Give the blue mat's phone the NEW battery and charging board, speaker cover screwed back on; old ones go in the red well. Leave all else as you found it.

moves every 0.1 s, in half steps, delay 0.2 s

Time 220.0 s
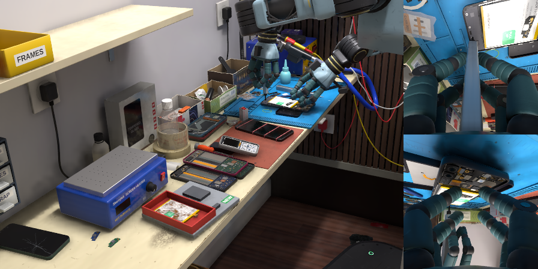C526 R569656634428570506493501400020t519482631i519518631m481518631r481482631e678608659 L541647645487598487578502437007t519513631i519490631m481496629r481506630e531578580

L520506497497350499500e512528497
L520506502497350499500
L520506506498350501500
L518508510498350501500
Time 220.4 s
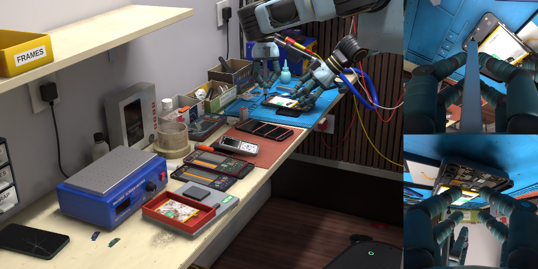C526 R569656634428570506493501400020t519482631i519518631m481518631r481482631e678608659 L545647644502598482599501516007t519513631i519490631m481496629r481506630e533581580

L516508514498350501500
L512508516499350498500t500485494i500525485
L507508519499350498500
L504508521499350498500
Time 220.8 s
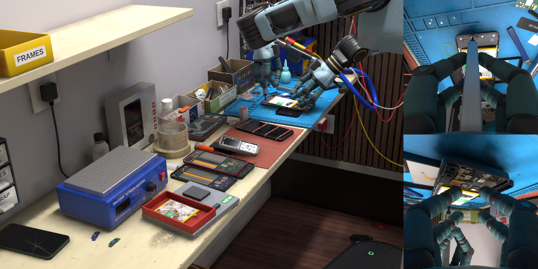C526 R569656634428570506493501400020t519482631i519518631m481518631r481482631e678608659 L549647646515598489553501585007t519513631i519490631m481496629r481506630e532586578

L499508522499350498500e496532470
L495508522501350497500e498534471
L490508522501350497500e501534471
L485506518501350497500
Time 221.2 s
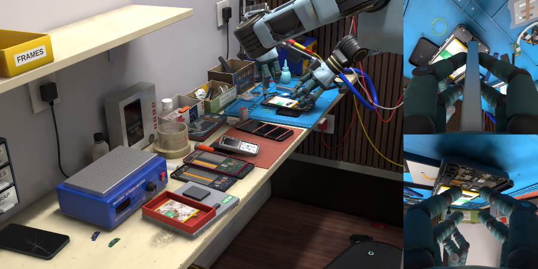C526 R569656634428570506493501400020t519482631i519518631m481518631r481482631e678608659 L550647650517598504472501596007t518513631i519490631m481496629r481506630e531589573

L482506516501350497500
L479508512501350497500
L477508509502352499500
L479508504502352499500
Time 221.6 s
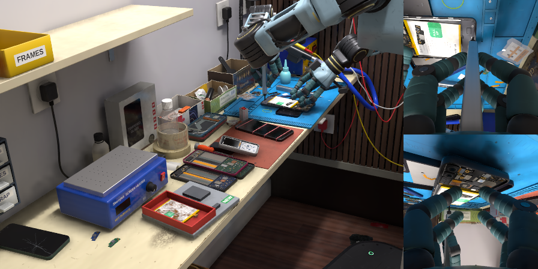C526 R569656634428570506493501400020t519482631i519518631m481518631r481482631e678608659 L548647653509598516409501542007t518513631i519490631m481496629r481506630e531594569

L477508497502354499500
L481508495502372499500
L484506493502400499500
L491502496500438500500
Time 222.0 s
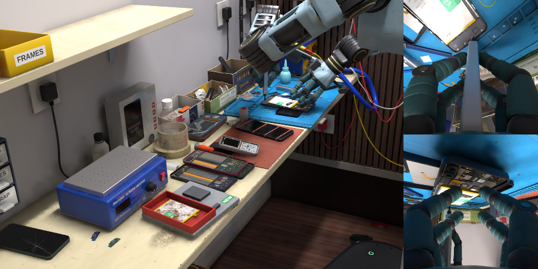C526 R569656634428570506493501400020t519482631i519518631m481518631r481482631e678608659 L544647654494598518408501462007t518513631i519490631m481496629r481506630e533598568

L495496499500472500500
L501492502500512500500
L508490505501548502500
L513492506501588502500
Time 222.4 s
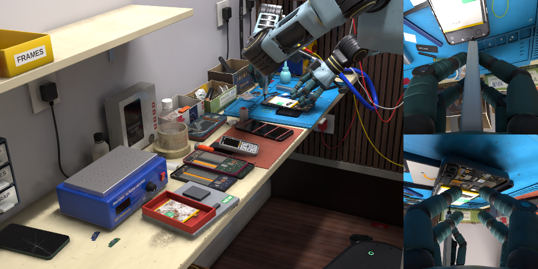C526 R569656634428570506493501400020t519482631i519518631m481518631r481482631e678608659 L542647653489598515426501433007t518514631i519490631m481496629r481506630e536599569

L516498507500620500500
L518500503499642498500e481482495
L521498499499650498500
L521498492500652500500
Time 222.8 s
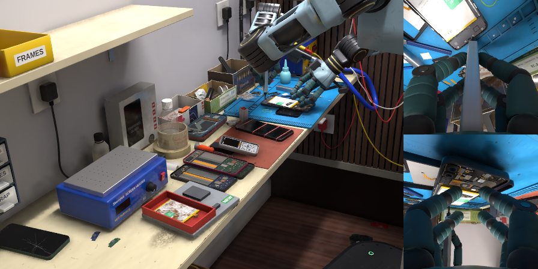C526 R569656634428570506493501400020t519482631i519518631m481518631r481482631e678608660 L545645654497598519403501478007t519514631i519490631m481496629r481506630e533597568

L519498489502654499500
L516500483502654499500
L512500481499654498500
L510500478500654500500
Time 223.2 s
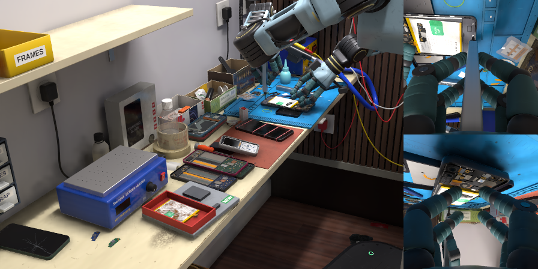C526 R569656634428570506493501400020t519482631i519518631m481518631r481482631e678608659 L549645652512598514420501561007t519514631i519490631m481496629r481506630e530594569

L504498476500654500500
Rt503496501 L497498476500652500500
Ri500502500 L491498477499652498500
L488500479499652498500
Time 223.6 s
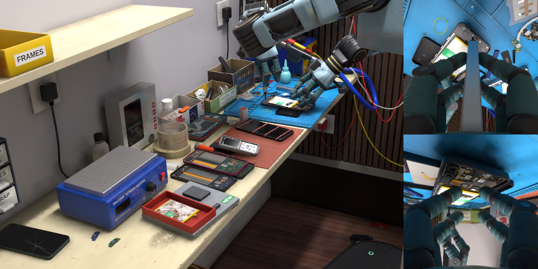C526 R569656634428570506493501400020t519482631i519518631m481518631r481482631e678608659 L550645648519598500496501600007t519514631i519490631m481496629r481506630e530589573

L484502482500654500500
L480500486500654500500e512480523
L478500490500654500500
L476500496498654501500
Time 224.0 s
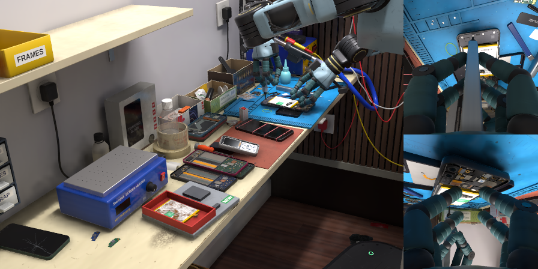C526 R569656634428570506493501400020t519482631i519518631m481518631r481482631e678608659 L548645644512598485574501567007t519514631i519490631m481496629r481506630e532584578

L475502501500654500500
Rt504495502i500501501 L475500506500654500500
L477500509500652500500t500484493i499524486
L479500512500652500500
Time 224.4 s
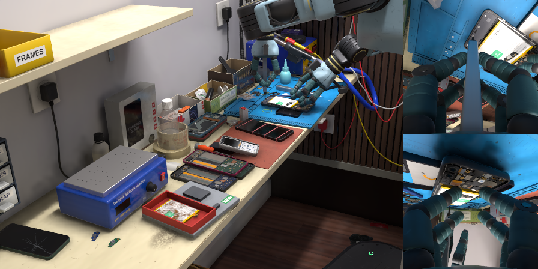C526 R569656634428570506493501400020t519482631i519518631m481518631r481482631e678608659 L543645644496598481599501485007t519514631i519490631m481496629r481506630e533581580

L483500518500652500500
Ri500501501 L488500519500652500500
Rt503495503 L494500520500644500500
L497504514500604500500
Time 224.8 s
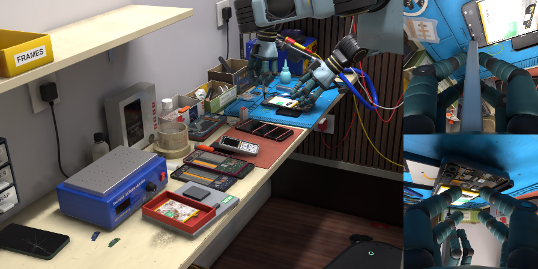C526 R569656634428570506493501400020t519482631i519518631m481518631r481482631e678608659 L540645647483598492552502414007t519514631i519490631m481496629r481506630e530577580

L500508507498558501500
L499514503
L501516502
hold
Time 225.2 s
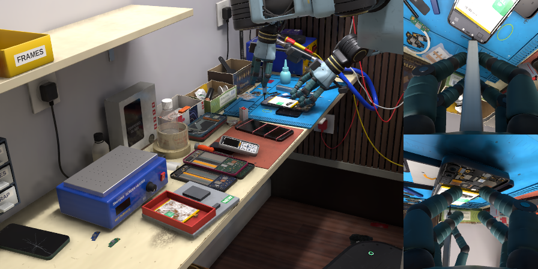C526 R569656634428570506493502400020t519482631i519518631m481518631r481482631e678608659 L539646650480598502498502400007t519514631i519490631m481496629r481506630e527574578

L500510500
hold
hold
hold
Rt503495501 L500500500e500508496
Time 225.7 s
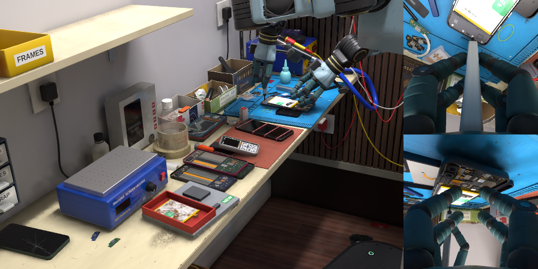C526 R569656634428570506493502400020t519482632i519518631m481518631r481482631e678608659 L540647650480598502497501400007t518514631i519491631m481496629r481506630e528575578

L500494500
L500492500
L500494500501498497500
L500500500
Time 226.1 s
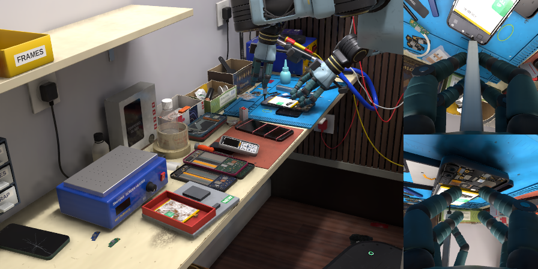C526 R569656634428570506493501400020t519482631i519518631m481518631r481482631e678608659 L540646650480598502497501400007t518514631i519490631m481496629r481506630e528576578

L499506498502500499500
Ri500502500 L499510498
L498512501
L498510501
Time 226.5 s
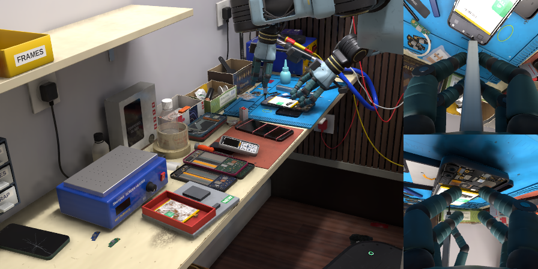C526 R569656634428570506493501400020t519482631i519518631m481518631r481482631e678608659 L540646650481598502497502400007t518514631i519490631m481496629r481506630e527576577

hold
Ri500502501
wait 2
Rt503496502 L498508497500476500500
L498508492500450500500i499523487
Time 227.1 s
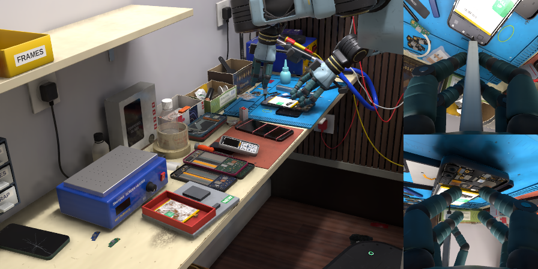C526 R569656634428570506493502400020t519482631i519518631m481518631r481482631e678608659 L540647650481598503497502400007t518514631i519491631m481496629r481506630e527576577

L501508486500410500500
L503508482500382500500
L508506479498362501500
L511506479498354501500
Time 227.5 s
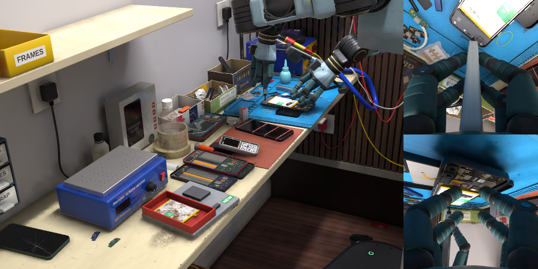C526 R569656634428570506493502400020t519482631i519518631m481518631r481482631e678608659 L540647649482598499520502402007t518513631i519490631m481496629r481506630e528577578

L515506482498352501500
L518508487498352501500
L521508492498350501500
L521508496498350501500
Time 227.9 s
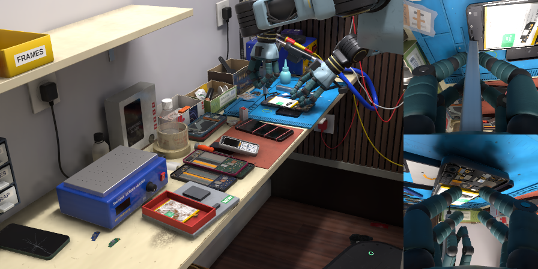C526 R569656634428570506493501400020t519482631i519518631m481518631r481482631e678608659 L541647645489598486584502446007t518514631i519490631m481496629r481506630e531579580

Rt503496502 L522508501498350501500e507530489
L522508505498352501500
L520508509497352499500
L517508513499352498500i499524487
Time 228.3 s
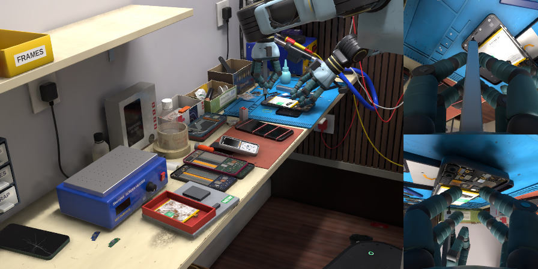C526 R569656634428570506493501400020t519482631i519518631m481518631r481482631e678608659 L545647644503598482596502527007t518513631i519490631m481496629r481506630e533583579

L513508518499350498500i499524487
L510508520499350498500i499524487
L506508522499350498500i499524487
L500506523499350498500i499524487
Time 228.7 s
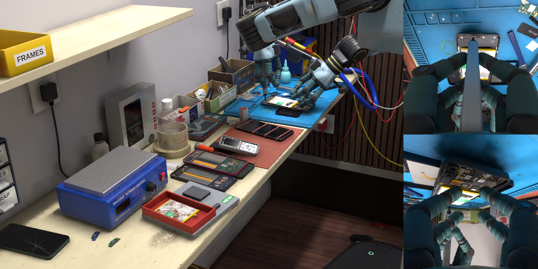C526 R569656634428570506493502400020t519482631i519518631m481518631r481482631e678608659 L549647646515598491544502590007t518513631i519490631m481496629r481506630e532587576

L496506521501352497500i499524487e498532471
Rt503495502 L489506521501352497500i499524487e502534473
L485506518501352497500i499524487
L482506516501350497500i499524487
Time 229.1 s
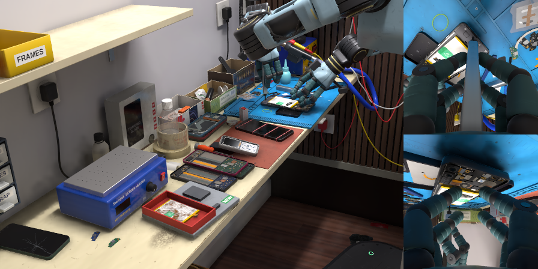C526 R569656634428570506493502400020t519482631i519518631m481518631r481482631e678608659 L550647650517598505462501592007t518513631i519490631m481496629r481506630e531591572

L478508511501350497500i499524487
L476508507502350499500i498524487
L476506503502350499500i498524487
L478506499502354499500i498524487
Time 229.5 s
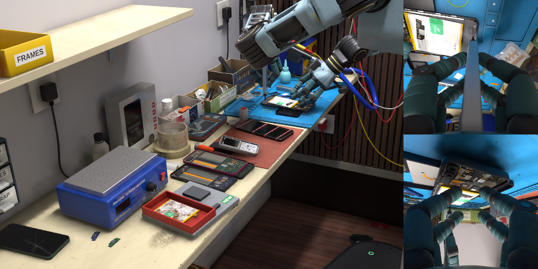C526 R569656634428570506493502400020t519482631i519518631m481518631r481482631e678608659 L547647653507598517406502533007t518513631i519490631m481496629r481506630e532595568

L482506497500374500500i498524487
L485506495500402500500i498524487
Ri500501501 L491502496500438500500i498523487
L495496499501472502500i498524487
